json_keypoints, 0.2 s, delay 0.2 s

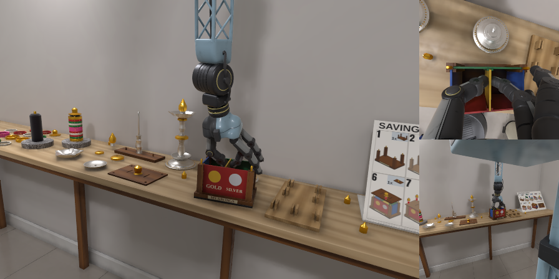R 647 -333 106, 33 -21 -92, -22 -97 14, 0, tips 0 -12 175, 30 94 176, 0 10 178, -30 95 176. Base. Camera -143 -328 363, 97 7 -23, 9 -99 6
{"arm": {"points": [607.3, -307.8, 216.6, 648.8, -323.6, 104.7, 644.5, -342.9, 107.6], "thumb": [0.0, -12.0, 175.3], "index": [30.3, 94.3, 176.3], "middle": [0.0, 10.3, 177.6], "ring": [-30.3, 95.3, 176.0]}, "base": [0.0, 0.0, 0.000]}

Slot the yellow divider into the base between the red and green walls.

{"arm": {"points": [607.7, -307.9, 215.1, 649.4, -323.7, 103.2, 645.0, -343.0, 106.1], "thumb": [0.0, -13.1, 175.3], "index": [30.3, 95.0, 175.7], "middle": [0.0, 11.4, 177.6], "ring": [-30.3, 95.1, 176.0]}}
